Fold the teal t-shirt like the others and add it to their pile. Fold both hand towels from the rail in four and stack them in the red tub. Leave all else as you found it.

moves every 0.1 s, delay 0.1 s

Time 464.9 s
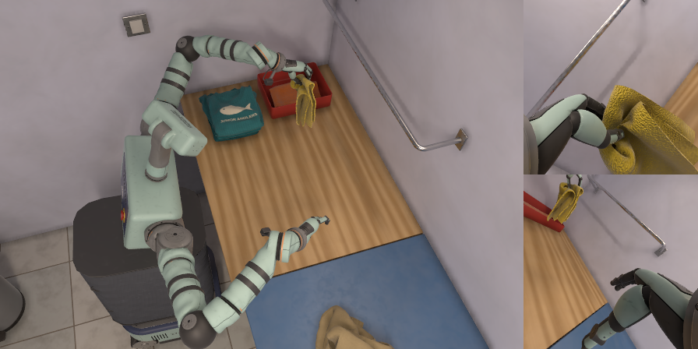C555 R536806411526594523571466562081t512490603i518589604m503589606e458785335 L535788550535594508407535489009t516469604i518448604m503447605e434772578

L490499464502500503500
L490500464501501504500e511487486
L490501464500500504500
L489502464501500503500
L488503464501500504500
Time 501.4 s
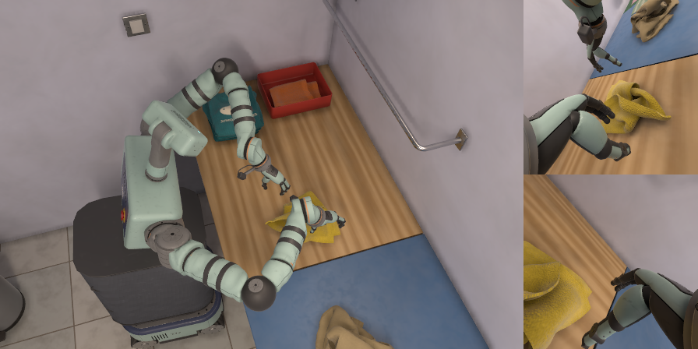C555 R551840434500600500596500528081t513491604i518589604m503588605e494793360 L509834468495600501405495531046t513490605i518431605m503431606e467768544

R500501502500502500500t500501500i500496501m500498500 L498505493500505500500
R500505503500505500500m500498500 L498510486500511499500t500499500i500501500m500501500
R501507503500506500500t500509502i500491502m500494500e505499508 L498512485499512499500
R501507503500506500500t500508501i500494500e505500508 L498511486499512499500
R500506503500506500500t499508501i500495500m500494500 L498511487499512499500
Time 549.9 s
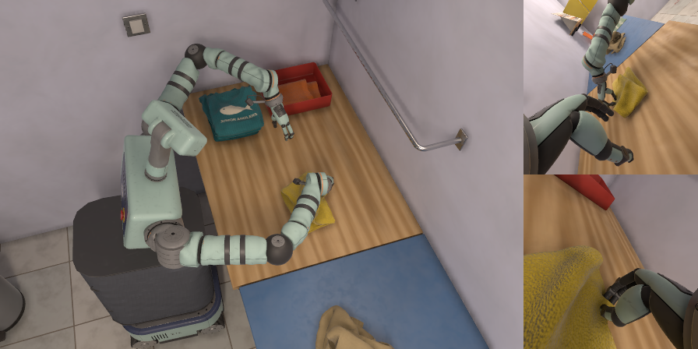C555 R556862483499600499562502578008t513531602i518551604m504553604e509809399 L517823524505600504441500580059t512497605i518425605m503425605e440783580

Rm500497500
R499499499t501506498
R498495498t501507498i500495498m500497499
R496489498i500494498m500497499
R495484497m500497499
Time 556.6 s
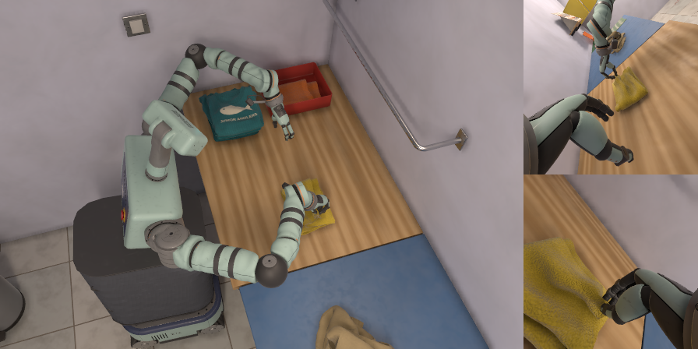C555 R547851456499600500592501538001t512534603i517548604m503547604e503794376 L517823524505600504441500580059t512497605i518425605m503425605e440783580

R506505501
R505505501e502503505
R504505500
R503504500501501500500
R502505500
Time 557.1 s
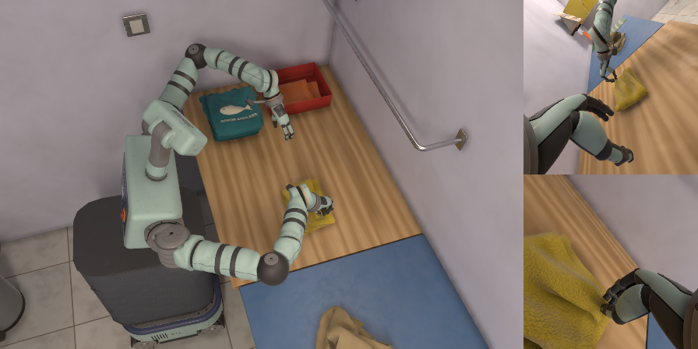C555 R551855457500600500593500538001t512534603i517548604m503547604e504796378 L517823524505600504441500580059t512497605i518425605m503425605e440782580

hold
R500500499
hold
L499498499
hold
R501499500
R503501500
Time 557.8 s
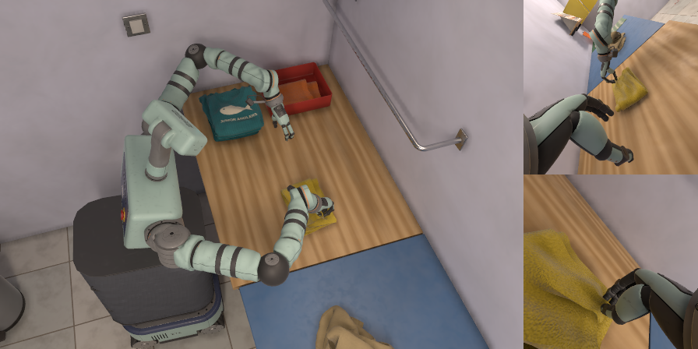C555 R551856457500600500593500537001t512534603i517548604m503547604e504797379 L517823524505600504441500580059t512497605i518425605m503425605e440782580

R503502499
R503501499
R503501499
R502501499
R502500500t502505499i500496499m501500500
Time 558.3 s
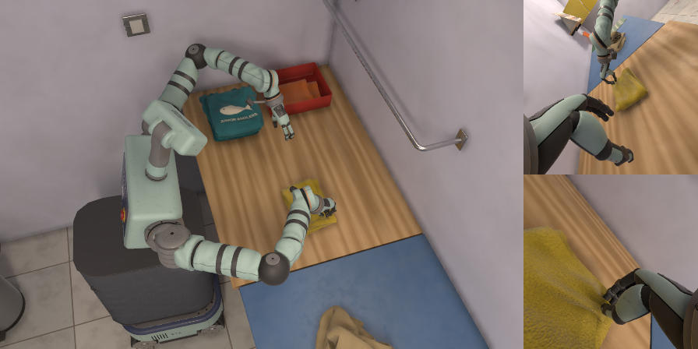C555 R553858457500600500593500537001t512534603i517548604m503547604e504798379 L517823524505600504441500580059t512497605i518425605m503425605e440782580

R502499501t501498501i500501500m500503501
R502499501t501490502i500508501m500509502
R502498501t501492501i500505500m500505501
R502498500t501487501i500510500m500508500
R502498500t500493501i500502500m500501500
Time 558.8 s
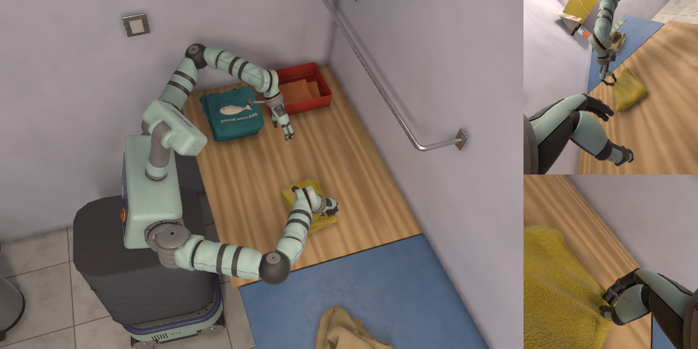C555 R555858458500600500593500537013t512528604i518553605m504553605e505799381 L517823524505600504441500580059t512497605i518425605m503425605e440782580

R502498501t500488500i500506500m500506500
R502498501t500492500i500502500m500503500
R502497500t501488499i500507500m500508500
R501497500t501489499i500508500m500508500
R500493500t500496500
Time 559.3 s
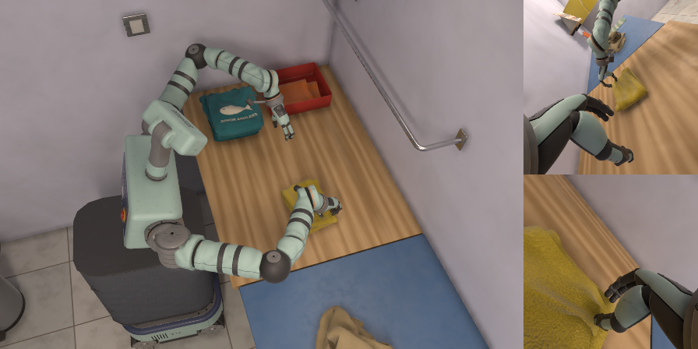C555 R557858458500600500593500537032t513515604i518559605m504559605e505799382 L517823524505600504441500580059t512497605i518425605m503425605e440782580

R499489500t500501500
R499484500
R499482500t500503500
R499488499
hold
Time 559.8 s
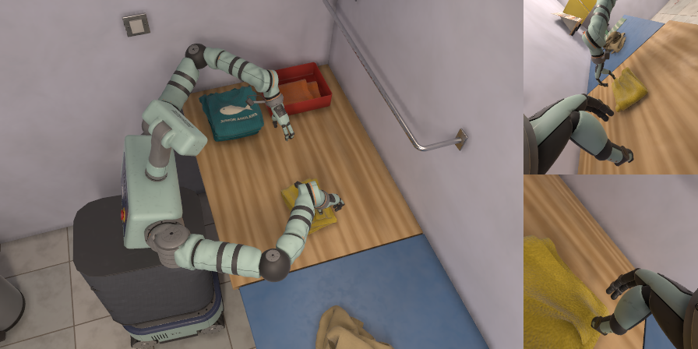C555 R557852459500600500593500537042t513511604i518566605m504566605e505796382 L517823524505600504441500580059t512497605i518425605m503425605e440782580

hold
hold
R499490498500499498500t500499500i500501500m500502500 L501500495499501499500
R499482496501498497500t500497500i500503500m500503500 L502501490498503499500
R499480493501497497500m500503500 L503502488498503499500
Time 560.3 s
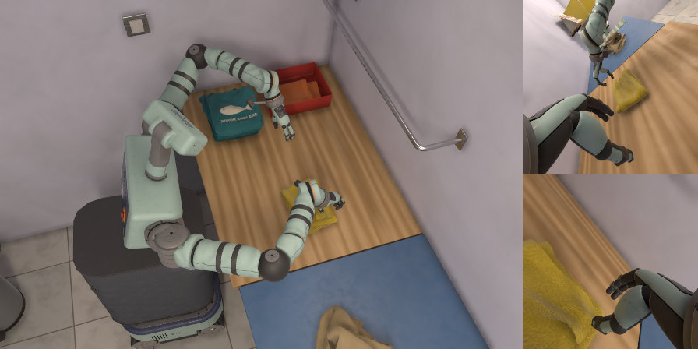C555 R557848458502600501593498538042t513512604i518566605m504566605e504795381 L518824523506600503442501581059t512497605i518425605m503425605e441783580

R500480491501497498500 L504503487498503499500
R500480490501497498500t500498500i500502500m500502500 L505504486498503499500
R500480488501497497500t500498500i500502500m500502500 L505505486498503499500e512503494
R500480487502498497500t500497500i500503500m500503500e494493489 L504506486497503499500t501496500i500502500m500502500e512504493
R500480487502497498500i500502500 L505506485497503499500t500499500i500500499m501500500
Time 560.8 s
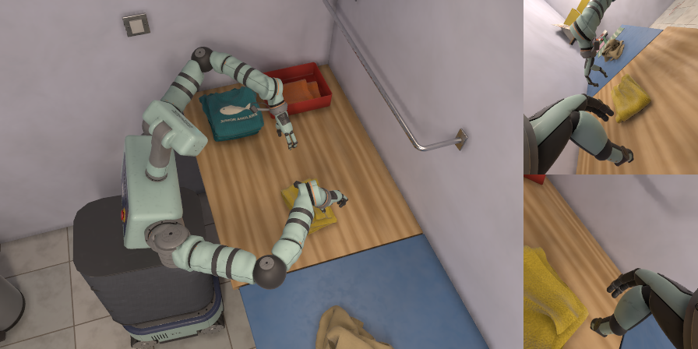C555 R558838453507600503590493543049t513509604i518570605m504570605e502792374 L521827516507600499447505584059t512497605i518425605m503425605e446784578

R500479484501496497500t500496500i500504500m500504500 L506507483498503499500t501496500i500503500m500502500
R500480480501496497500t500498500i500502500m500502500 L506510482497503500500t500501500i500499500m500499500
R499480475502496497500t500495500i500504500m500505500 L507511480497504499500
R499480472503496497500t500498500i500501500m500501500 L508512478497504499500m500499500
R498480470502495497500t500495500i500505500m500505500 L508513478497504499500
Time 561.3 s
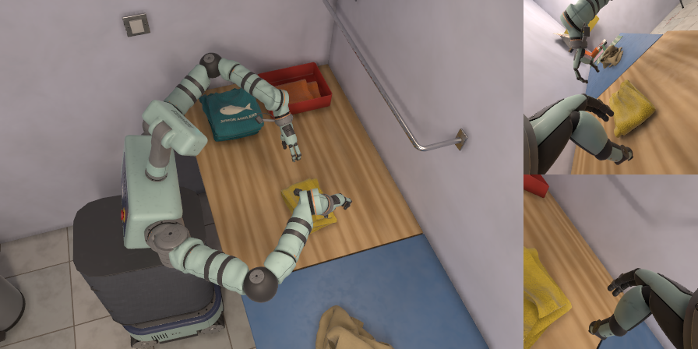C555 R558827442512599507586486549058t513504604i518574605m503575605e496788364 L525833505508599493452510587057t513495605i518426605m503425605e453788574

R497480469502495497500t500499500i500501500m500501500 L508514479497504499500
R497481471502496497500t500494500i500506500m500506500 L506514482497504499500
R497482472502496496500t500499500i500501500m500501500 L505514485497504499500e515514490
R496484474502496497500t500494500i500506500m500506500 L505513488497503500500e512511491
R496485476502496498500t500499500i500501500m500501500 L504512489498502500500
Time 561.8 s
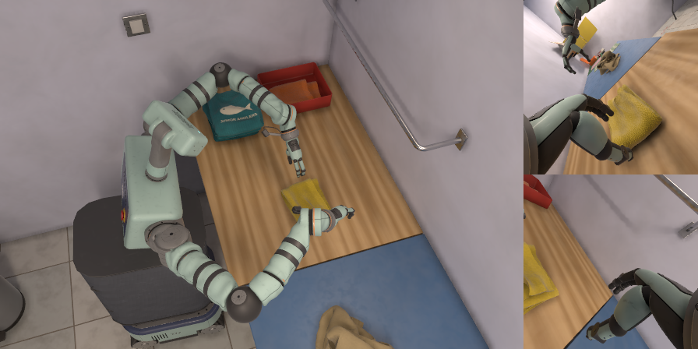C555 R557818426518598512580478555067t513500604i518579605m503579605e485788351 L529841495508599487459515590058t513496605i518425605m503425605e461795569

R496485477502496497500t500494500i500506500m500506500 L503512491499502499500
R495487478502496497500t500498500i500501500m500502500 L503513492499501500500
R495487479502496498500t500494500i500506500m500506500 L502512493498501500500
R495488479502496498500t500498500i500501500m500502500 L502512494498502500500
R494489479502496497500t500495499i500505499m500506500 L502512495499502500500
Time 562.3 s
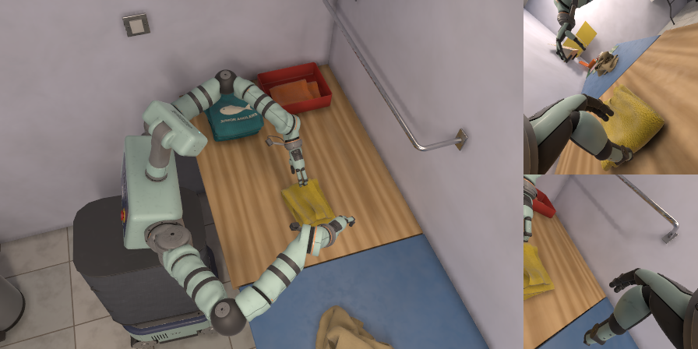C555 R555811413521596518575472561079t513493604i518585605m503585605e476787343 L531849490507598483462518591058t513496605i518425605m503425605e465801566

R494490481502497497500 L501511497499501499500
R496494489 L499506499499501499500
R498496498500499500500
L499499501
hold
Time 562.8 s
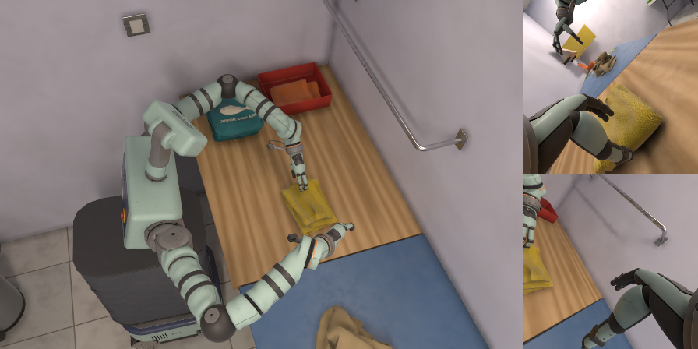C555 R554808407523595521571469563081t512490603i518589604m503590605e470787339 L532853489507598482464519591058t513496605i518425605m503425605e467805564

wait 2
R498498501 L498498501
L498498502
R498499501
hold
L499498500
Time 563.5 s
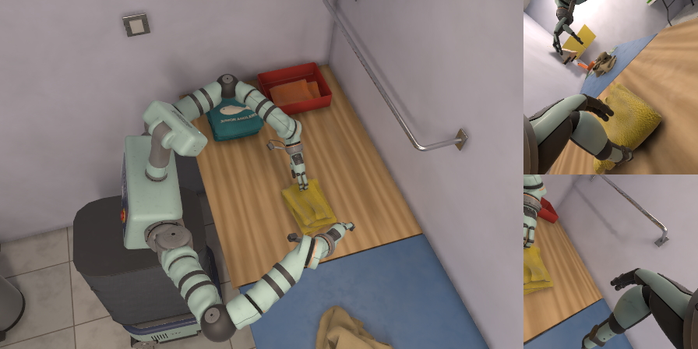C555 R554808407523595521571469563081t512490603i518589604m503590605e470787339 L532853489507598482464519591058t513496605i518425605m503425605e467805565

hold
hold
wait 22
L499504500
L499509499
R499498501 L499509499
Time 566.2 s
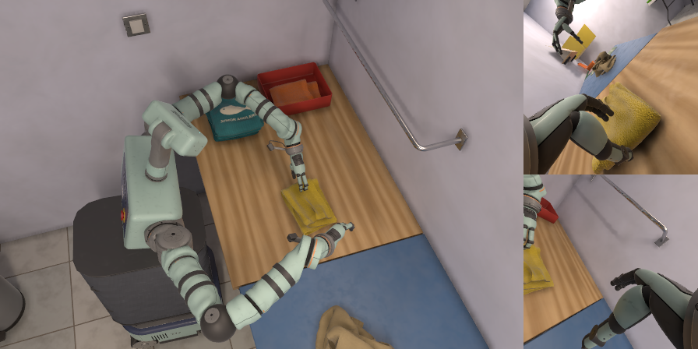C555 R554808407523595521571469563081t512490603i518589604m503590605e470787339 L532855489507598482464519591058t513496605i518425605m503425605e467806564

L499508499
L499508499
L498507500
L498505501
L499504501
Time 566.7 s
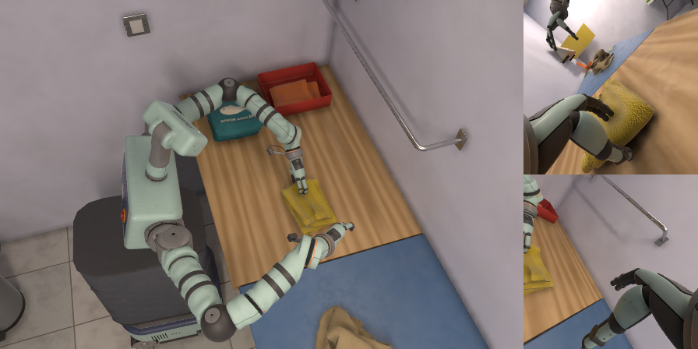C555 R554808407523595521571469563081t512490603i518589604m503590605e470787339 L532860488507598482464519591058t513496605i518425605m503425605e467809564

L499503500
L499502500
hold
L499501501
Lm500501500
hold
